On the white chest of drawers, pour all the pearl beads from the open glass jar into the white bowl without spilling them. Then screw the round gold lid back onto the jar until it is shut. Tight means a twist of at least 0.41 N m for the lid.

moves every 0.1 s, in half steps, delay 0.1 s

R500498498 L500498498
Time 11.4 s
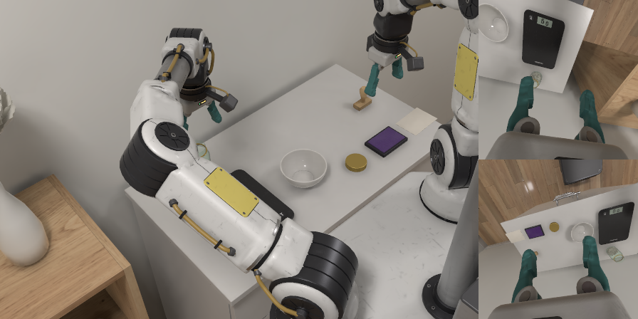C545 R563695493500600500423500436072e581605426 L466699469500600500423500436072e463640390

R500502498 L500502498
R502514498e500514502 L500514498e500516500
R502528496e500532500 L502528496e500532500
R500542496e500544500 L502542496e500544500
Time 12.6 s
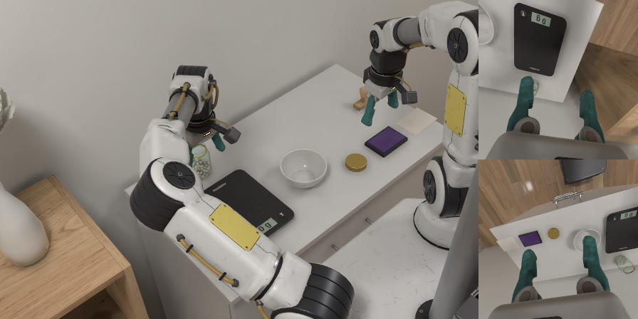C545 R564716493500600500423500436072e581624427 L466720469500600500423500436072e463659390

R500542498e500546500 L500542498e500546500
R502538498e500546498 L500540498e500546500
R502530498e500544494 L500530498e502540500
R500516498e500528496 L502514498e502526500
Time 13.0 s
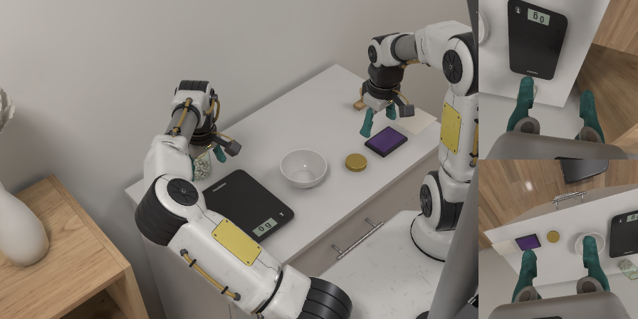C545 R564725493500600500423500436072e581633427 L466729469500600500423500436072e463668390

hold
L500498498
hold
hold
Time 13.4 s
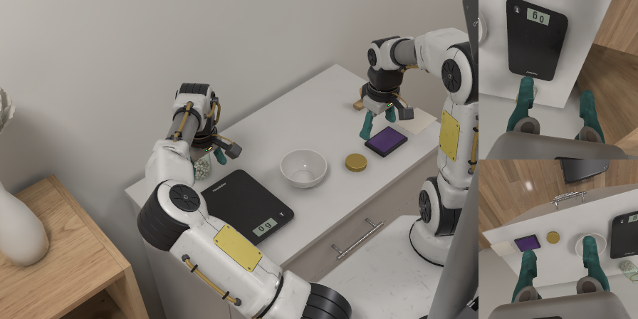C545 R563726493500600500423500436072e581637426 L466730469500600500423500436072e463672390

hold
R500506506 L506508506506492496500
R497514518 L511518519514484493500
R494528538 L520532539523468483500
R489542554 L527542555531454475500
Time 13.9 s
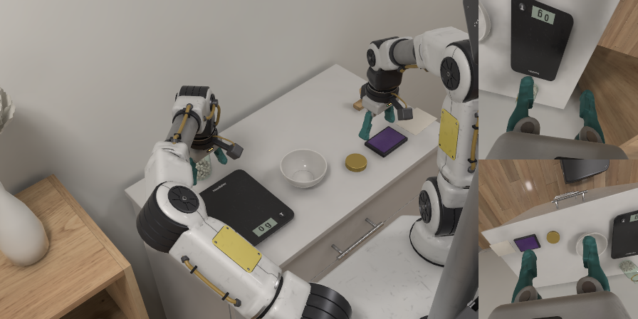C545 R563728495500600500423500436072e581637429 L467732471502600504427505432072e462673390

R489558564 L533548570538440466500
R489572566 L534546574540432458500
R489584558 L530540574540428450500
R492590548 L525530567539430448500
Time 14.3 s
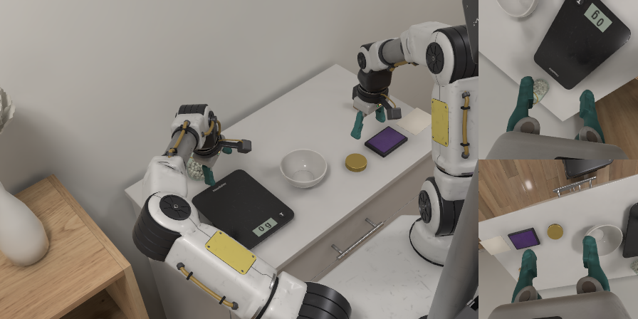C545 R561739508500600499423499436072e580642446 L473741485517594531462535414072e459680391

R494586534 L513520555532436452500
R495578524 L508514542528444455500
R497556516 L501508526520460467500e498506500
R500534510 L499502514513474479500e500502502
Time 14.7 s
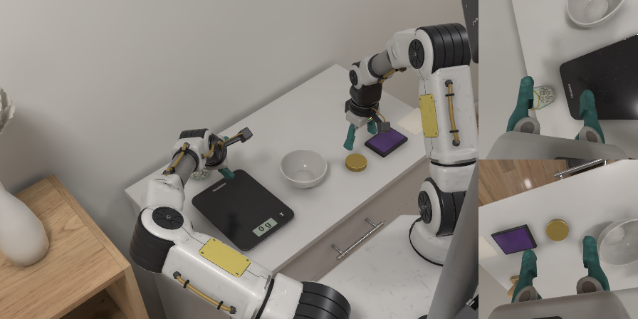C545 R559757516500600499423499436072e577652461 L476747497525576560517558420072e456686390

R500516504 L500498506506486490500
hold
hold
hold
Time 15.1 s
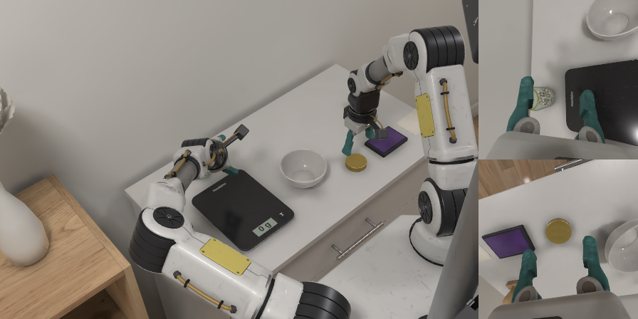C545 R559762517500600500423500436072e577655464 L476747499524570567532560426072e456686390

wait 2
R502496496 L500498496
hold
R500496496
hold
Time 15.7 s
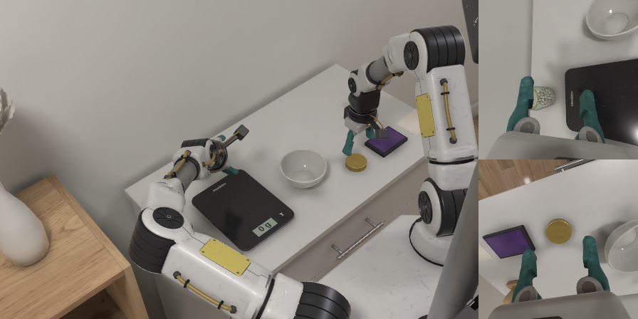C545 R559761517500600500423500436072e577654464 L476747499524570567532560426072e456686390

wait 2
R500506498
R500518498
R500534498
R500548498
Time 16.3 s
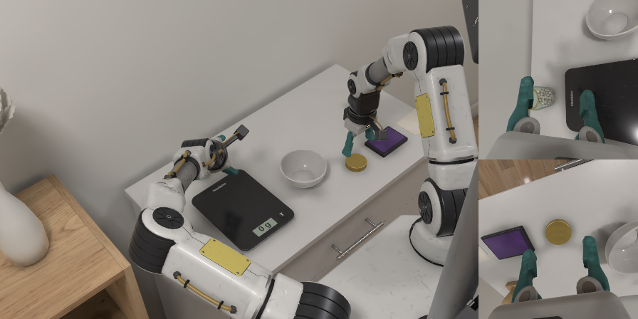C545 R559763517500600500423500436072e576655465 L476747499524570567532560426072e456686390

R500554498502500500500
R500554498
R500542498
R500526500500500500473
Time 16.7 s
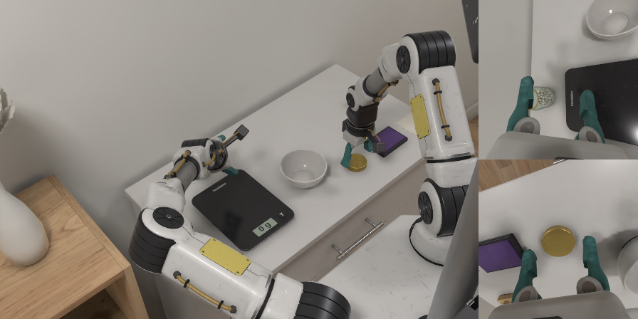C545 R559774517500600500423500436072e575661470 L476747499524570567532560426072e456686390

R500510498
hold
hold
hold
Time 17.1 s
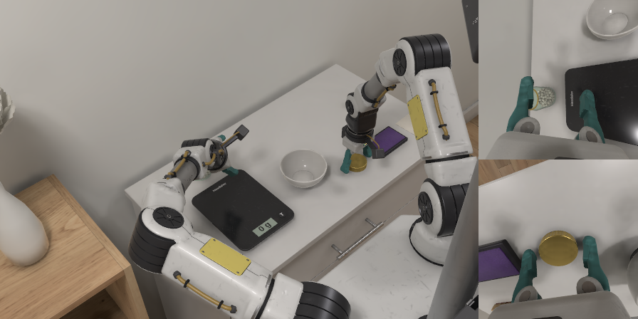C545 R559778517500600500423500436072e574664472 L476747499524570567532560426072e456686390

hold
hold
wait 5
L502498498502500498500
R502490498 L500498502504494494500
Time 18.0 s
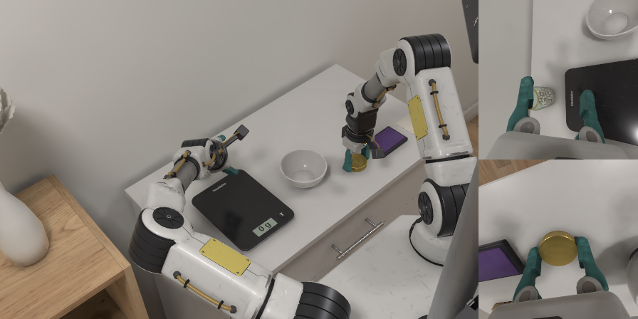C545 R559778517500600500423500436054e574663472 L476747499524570567532560426072e456686390

R500478500 L498498508507488488500
R498462502502494500500 L495500514511476479500
R498448506504486498500 L491502518516466467500
R493438518506472496500 L485502519520456457500
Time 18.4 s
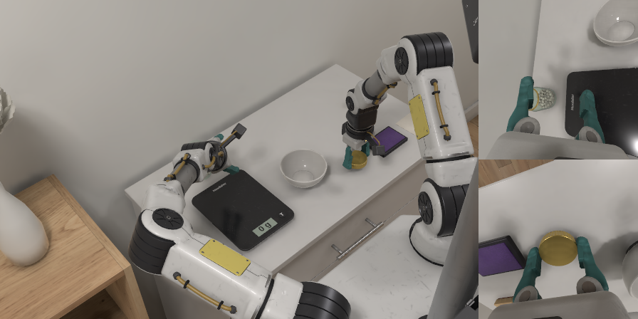C545 R559774518500600500424500435054e575661470 L476748501524565572543560432072e456686390

R489434529508456494500 L477502519525448449500
R484436543510438490500 L469502515527444445500e513488517
R479440551515424489500 L462502508529444443500e504506510
R475444557517416489500 L454502498531444443500e492526500
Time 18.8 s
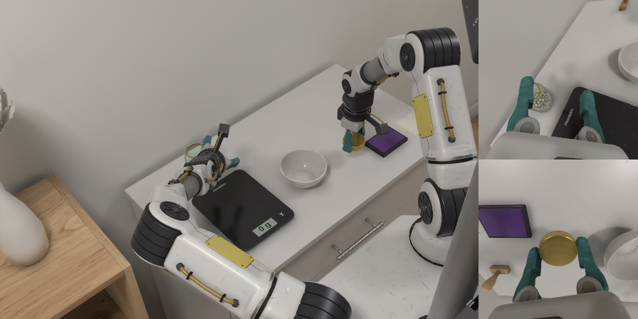C545 R556761524503600506446507416054e576656466 L472748505515545588580546462072e458685392

R475444559517414489500 L450502490533448446500
R475444557519414489500 L455502484530454453500
R475444557519416489500 L461500484526464461500
R475444557517414489500 L473500485519474473500
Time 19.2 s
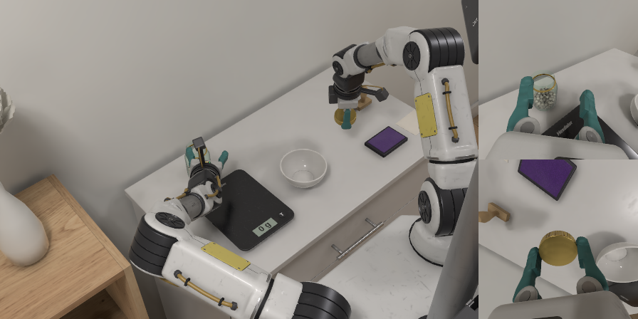C545 R551750536503598520504520402054e577656465 L462749504494524597599515503072e455691390

R475446557517416489500 L481500489513482483500
R477452551516424491500 L492498494506492492500
R482460541512436493500 L498498496
R487470529508454494500
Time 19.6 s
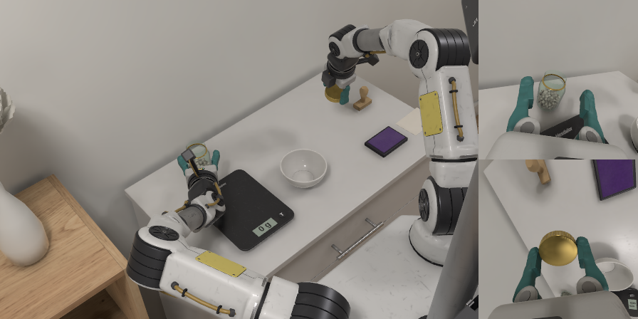C545 R546740548496595530558527423054e581658467 L458750502484516597599500517072e453696388

R491480518506470498500
R496488506504486500500 L500498498
hold
hold
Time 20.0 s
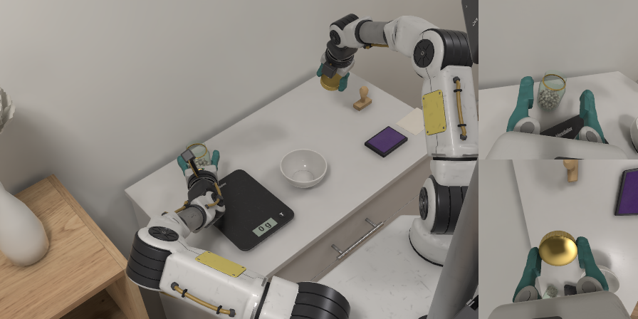C545 R544735552490594533575529441054e583659469 L458750502484516597599500517072e453696388

hold
hold
L500504504
L497514514
L495526528
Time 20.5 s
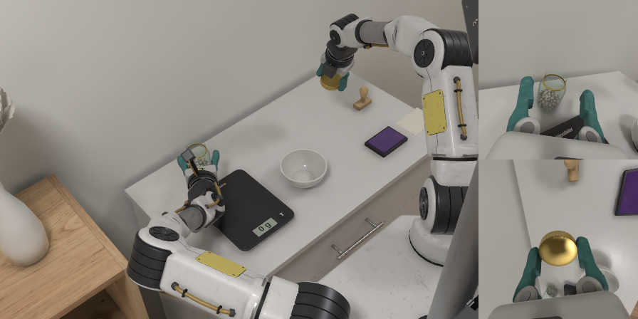C545 R544735552490594533575529441054e583659469 L458750503484515597599500517072e453697389

L492536538
L492540540
L492540540500498500500
L494536538
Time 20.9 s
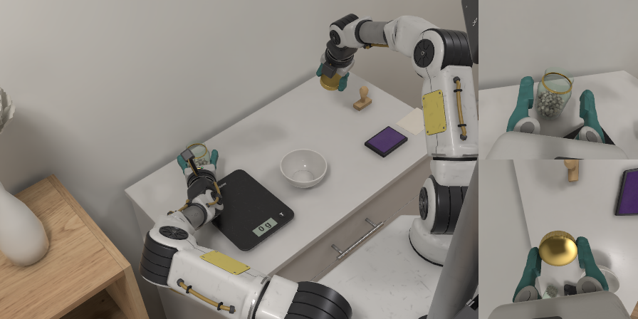C545 R544735552490594533575529441054e583659469 L456758511484515597599500516072e456705395

L494530534
L497520522
R500498498 L497512512
L498504504
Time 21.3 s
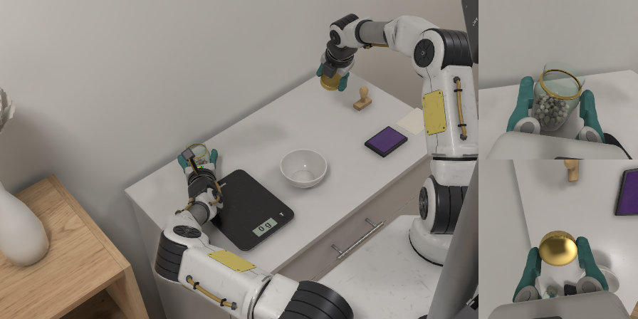C545 R544735552490594533575529441054e583659469 L455764518483515597599500517072e461712401

hold
hold
L500498498500500500483
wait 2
L502496496
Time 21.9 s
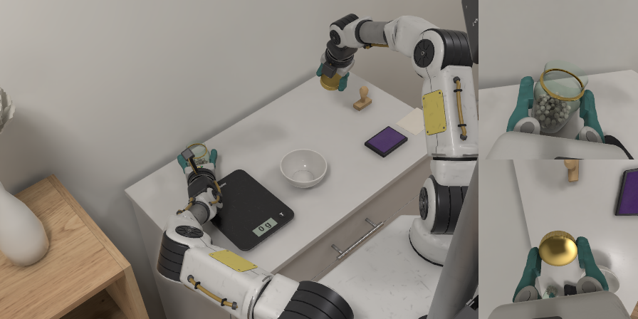C545 R544735552490594533575529441054e583659469 L455764518483516597599500517072e462713402

hold
hold
L500494498
L500484498
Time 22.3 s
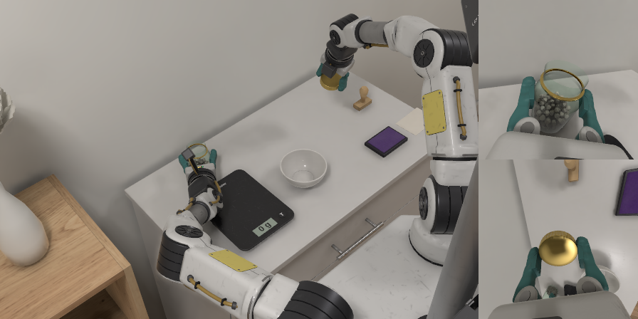C545 R544735552490594533575529441054e583659469 L455764518483516597599500517068e461713402

L500470498
L500450496e490474494
L500436496
L500440496
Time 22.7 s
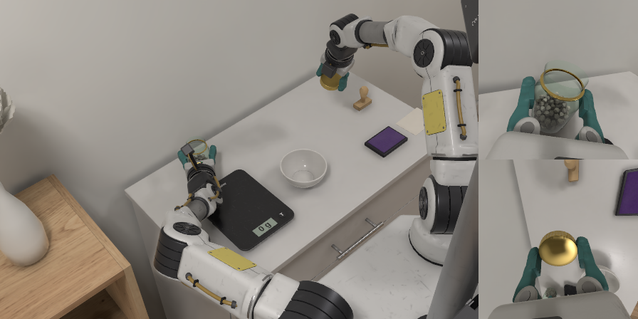C545 R544735552490594533575529441054e583659469 L455759518483516597599500517068e460709401

L500458498
L500478498
hold
hold
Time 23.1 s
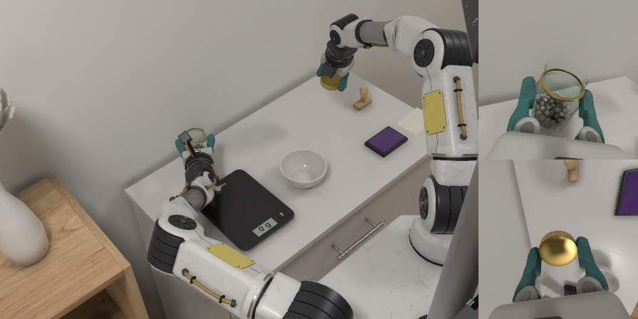C545 R544735552490594533575529441054e583659469 L455751518483516597599500517068e459703400

L512496497502506506500
L528496497503512512500
L550498500507522520500
L572500502509532528500
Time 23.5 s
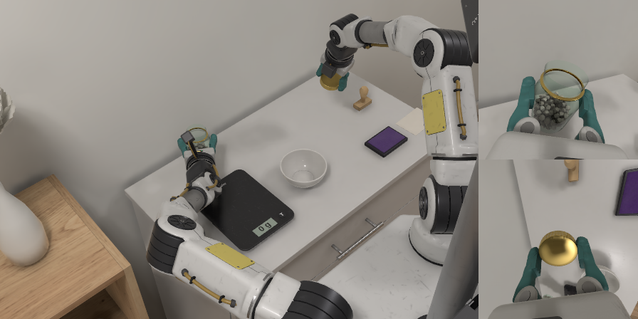C545 R544735552490594533575529441054e583659469 L457750518486514598599504513068e459703400

L594500503510540537500
L606500501512546543500
L612502501514548545500
L614502500514550547500
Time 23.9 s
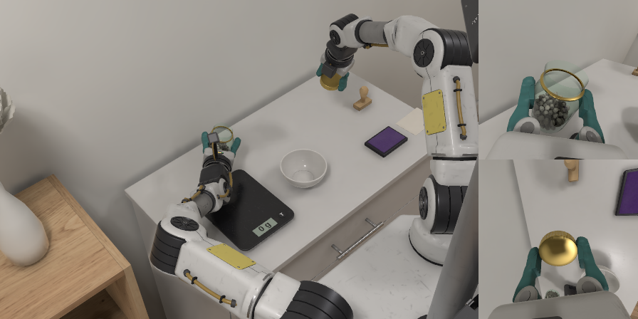C545 R544735552490594533575529441054e583659469 L474751520509507599596528489068e460706401

L614502500512550545500
L610502499512548547500
L598502497516542549500
L580498496522534549500
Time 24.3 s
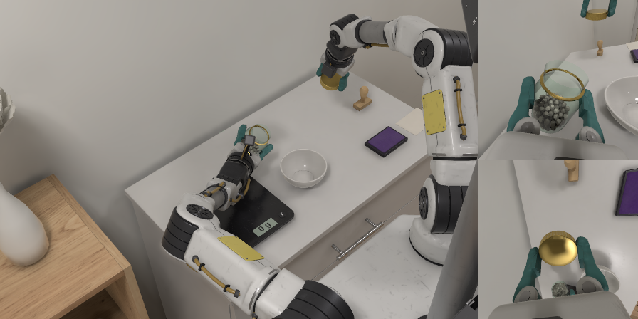C545 R544735552490594533575529441054e583659469 L497752520540507591573557464068e466705408

L556494493528524551500
L536488492534514552500
L521488489538506550500
L513488489540502548500
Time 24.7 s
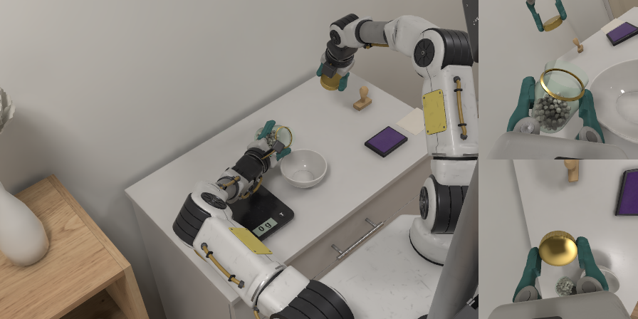C545 R544735552490594533575529441054e583659469 L510752520553508584540585466068e470703412

L511490487540500544500
L511492487538500544500
L511496487536500540500
L511498489532500538500
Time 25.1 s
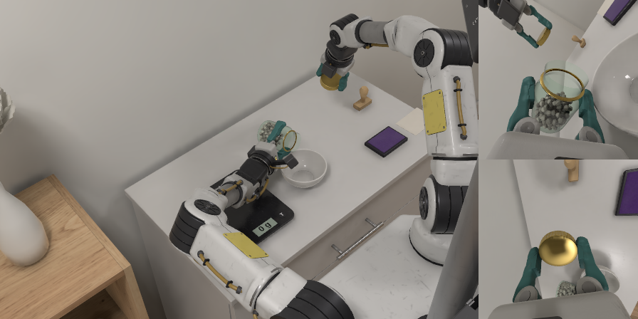C545 R544735552490594533575529441054e583659469 L512750518552502585510599491068e468706410

L511500489530500536500
L511498489529500531500
L511498489527500529500
L509498488523500527500
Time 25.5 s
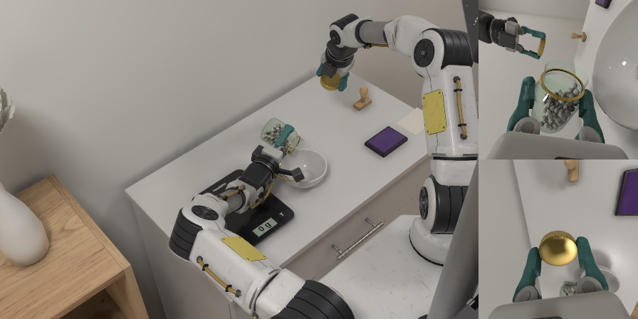C545 R544735552490594533575529441054e583659469 L514751516552497585485598513068e467709409

L509498488521500525500
L509500488521500523500
L511500489521500523500
L511500489519500523500
